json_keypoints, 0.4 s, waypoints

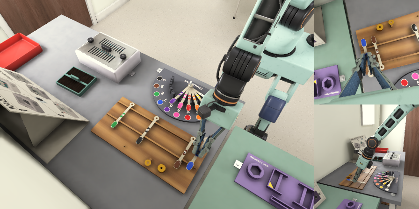R 589 -29 62, 45 0 -89, 1 -100 0, 8. Base. Camera 860 30 667, -45 -35 -82, -59 81 -3
{"arm": {"points": [534.5, -29.0, 169.2, 588.4, -14.6, 62.0, 588.7, -42.4, 62.0]}, "base": [0.0, 0.0, 0.000]}

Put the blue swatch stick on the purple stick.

{"arm": {"points": [451.3, -105.4, 219.4, 505.9, -106.7, 112.1, 501.8, -126.3, 112.1]}, "base": [0.0, 0.2, -0.001]}
